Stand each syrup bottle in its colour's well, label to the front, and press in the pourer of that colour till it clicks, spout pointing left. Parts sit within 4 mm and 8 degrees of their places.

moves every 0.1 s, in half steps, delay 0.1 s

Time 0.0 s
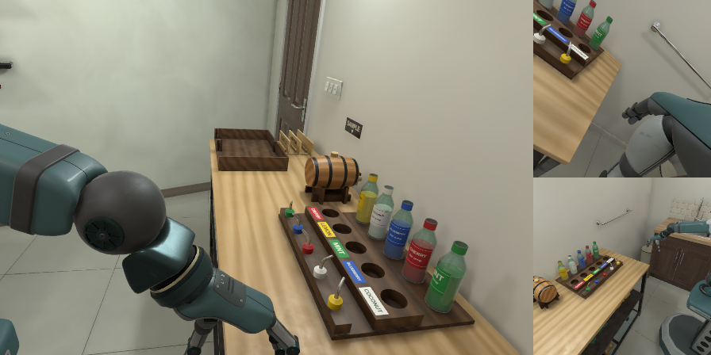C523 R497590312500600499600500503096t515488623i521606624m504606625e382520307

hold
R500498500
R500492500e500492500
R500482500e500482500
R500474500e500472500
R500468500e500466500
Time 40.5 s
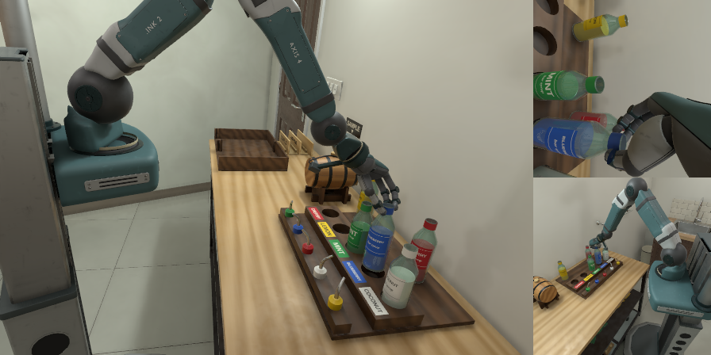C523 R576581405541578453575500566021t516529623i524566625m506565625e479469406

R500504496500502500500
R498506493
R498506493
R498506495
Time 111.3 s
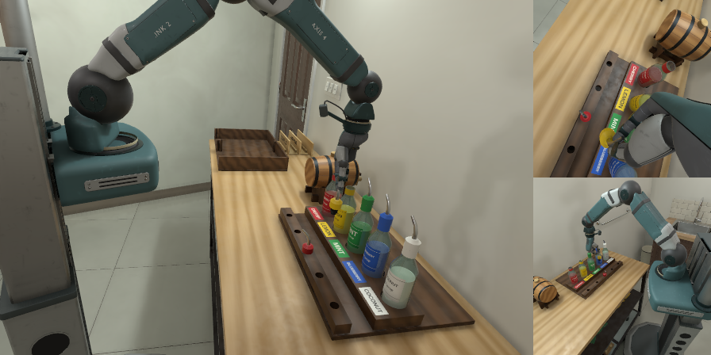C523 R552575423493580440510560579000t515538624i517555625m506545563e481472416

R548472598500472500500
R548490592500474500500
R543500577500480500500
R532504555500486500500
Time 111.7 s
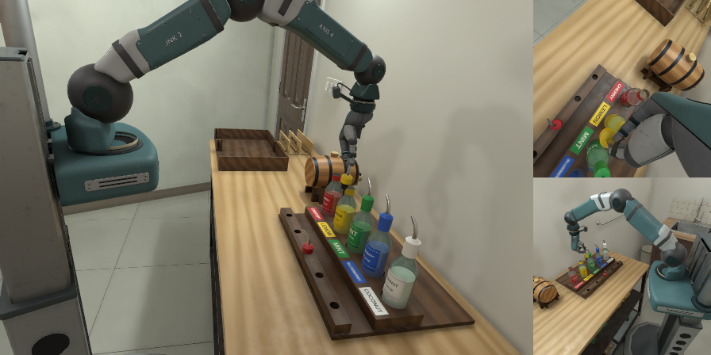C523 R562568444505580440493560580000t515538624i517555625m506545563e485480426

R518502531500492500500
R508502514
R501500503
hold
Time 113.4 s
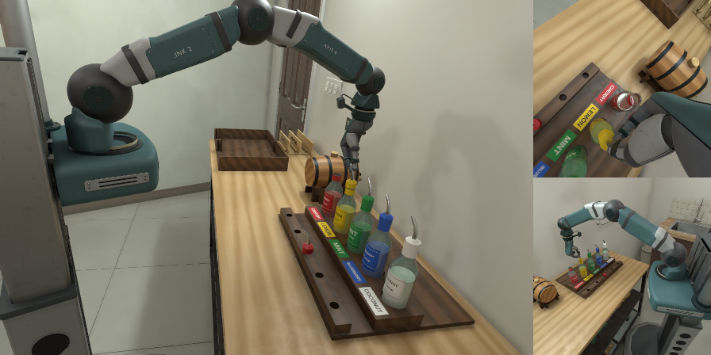C523 R567575451510580441488560579000t516538624i517555625m506545563e490489430

Rt500497500i500503500
Rt500495500i500505500
Rt500492500i499508500m500499505
Ri499506500m500499504
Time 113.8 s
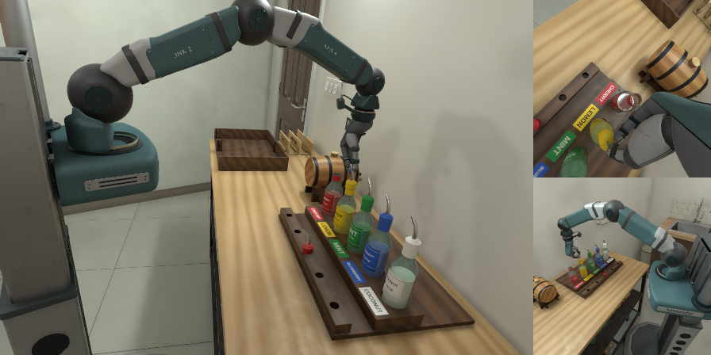C523 R567576451510580441488560579002t516535624i516559625m506545562e490489430

Rt500497500m500499507
R500500500500502500500m500501504
R500500500501510496500m500501504
R501500498504522489500m500500502
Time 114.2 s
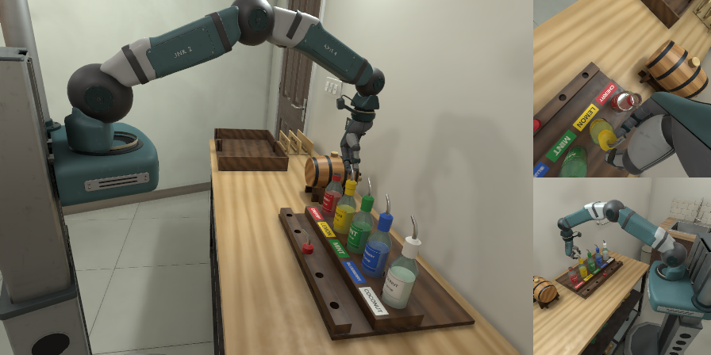C523 R567576451509580441488560579010t516529624i516565625m507544569e490489430

R501500496510542480500m500500502
R500502496517560472500m500500502
R500504494523572468500t499500500
R500504494529576469500
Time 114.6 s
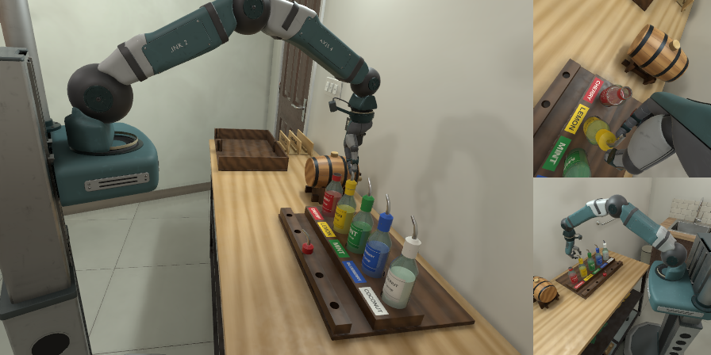C523 R567576451503583444519554582011t516529624i516565625m507545572e486483428

R501504492536576469500m500499501
R501504492539574470500
R500506489541568473500m500499501
R499506487542562475500
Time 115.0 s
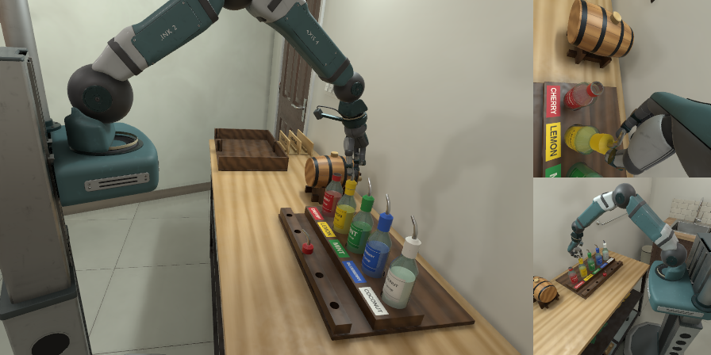C523 R567578450498594466570526567010t515529624i516565625m507544573e480472423

R499506491533546481500
R500504494524530488500
R501502498511514494500
hold
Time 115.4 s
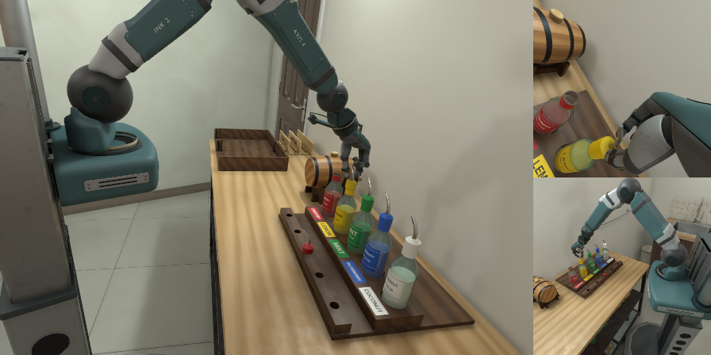C523 R567579449504599489591501542010t515529624i516565625m507543574e476468420

hold
hold
R501504498t501502500i500499500
R501508498t501506499i501495499m500500499
R501512498t500502500i500499500m499500500
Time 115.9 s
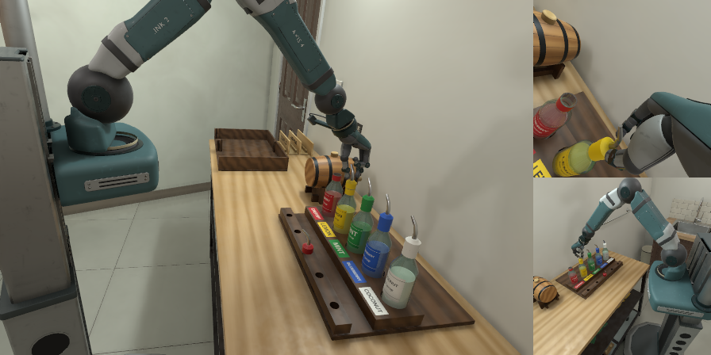C523 R567579449504599491591500541010t515530624i516565625m507543574e476468420

R503512499t500505499i500496499m500500499
R502518501t499500500i499501500m500500501
R500522500t500504499i500497499m500500499
R498526499t500499500i499501500m500500501
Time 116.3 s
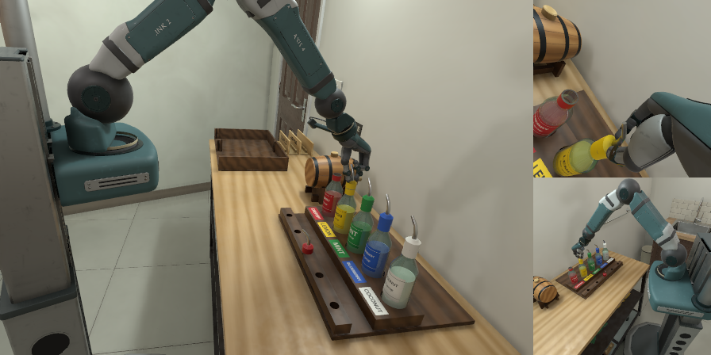C523 R567582449505599491591500541003t515534624i516561624m506543573e478470420

R498534499t501503500i500497500m500500499
R500544500t501504499m500500497
R500550500i501496499
R498550499m500500497
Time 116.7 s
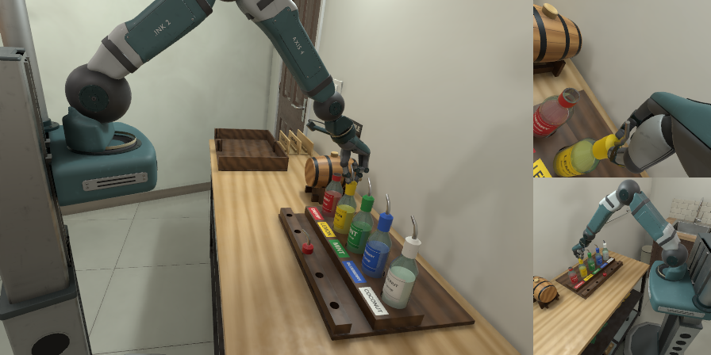C523 R567583449506599491591498541004t514534623i515562625m507543572e479471421

R498550499m500500497
hold
hold
R499534502
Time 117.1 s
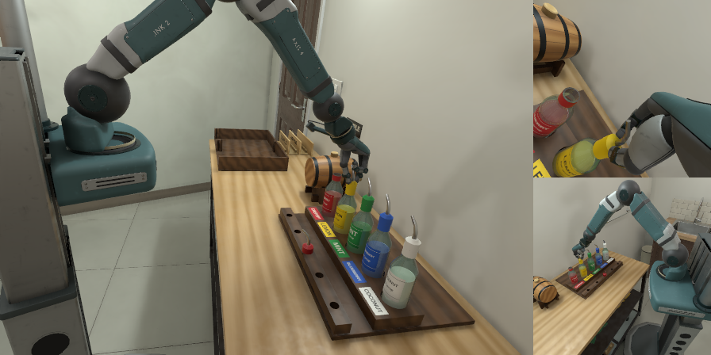C523 R567583449507599491591498541004t514534622i516563624m507544569e479471421

R499516502
R500484500
R498452499
R492428499495492502500m500501499
